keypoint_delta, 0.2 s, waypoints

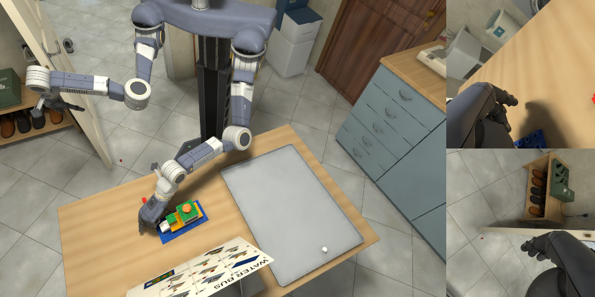R -592 786 731, 40 86 30, -91 33 25, 96, tips 15 -12 123, 21 106 124, 4 106 125, -13 107 122, -28 104 102. L -223 949 330, 6 98 -17, 78 6 63, 71, tips 15 12 123, 15 -104 124, 6 -43 74, -10 -40 66, -22 -39 59. Base. Camera 1845, 3 82 58, 100 -4 0

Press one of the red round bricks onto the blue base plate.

R500500500 L500500501485499488514501511t500486501i500512501m500500500r500501500l500500500 B500500500
